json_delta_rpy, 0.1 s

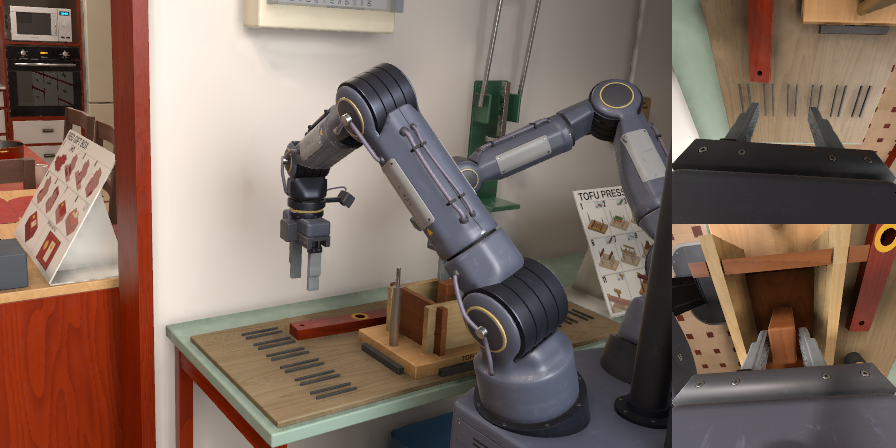R 413 -6 928, -1 0 -100, 100 -1 -1, 38. L 534 254 953, 0 0 -100, -100 8 0, 64. Base. Camera -591 919 1402, 81 -53 -25, -53 -84 5

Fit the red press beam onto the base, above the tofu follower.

{"right": {"position": {"x": 0.0, "y": -0.1, "z": 10.2}}, "left": {"position": {"x": 2.0, "y": -9.6, "z": -5.0}}}
